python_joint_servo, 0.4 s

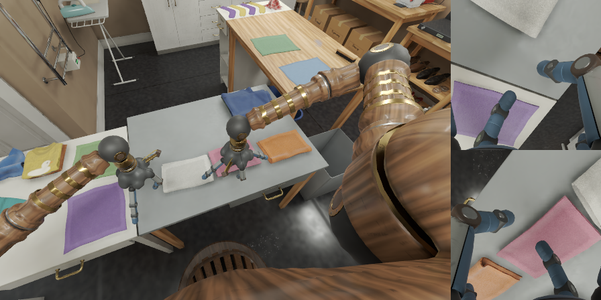R joints 51 89 -123 131 67 -67 85, 461 -205 927, -1 -2 -100, 100 -1 -1, 51, tips 0 -35 179, 146 0 157, 0 35 179, -146 0 157. L joints 60 58 -102 124 56 -99 135, 513 187 927, 0 1 -100, -34 -94 -1, 50, tips 0 35 179, 143 0 160, 0 -35 179, -146 0 157. Torso joints 442. Base. Head -20 56. Camera 104 -24 1674, 52 -19 -83, -34 -94 0
right.servo_j([0.897, 1.557, -2.140, 2.286, 1.169, -1.178, 1.489])
right.gripper.move(0.051)
right.move_thumb(0.000, -0.035, 0.179)
right.move_index(0.146, 0.000, 0.157)
right.move_middle(0.000, 0.035, 0.179)
right.move_ring(-0.146, 0.000, 0.157)
left.servo_j([1.039, 1.006, -1.782, 2.159, 0.983, -1.731, 2.355])
left.gripper.move(0.050)
left.move_thumb(0.000, 0.035, 0.179)
left.move_index(0.143, 0.000, 0.160)
left.move_middle(0.000, -0.035, 0.179)
left.move_ring(-0.146, 0.000, 0.157)
torso.move(0.442)
base.move(0.000, 0.000, 0.000)
head.move(-0.348, 0.977)

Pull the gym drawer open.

right.servo_j([0.893, 1.556, -2.139, 2.278, 1.173, -1.176, 1.484])
right.move_ring(-0.146, 0.000, 0.158)
left.servo_j([1.035, 1.006, -1.780, 2.150, 0.984, -1.728, 2.350])
left.move_index(0.147, 0.000, 0.156)
base.move(-0.099, -0.049, -0.004)
head.move(-0.346, 0.977)
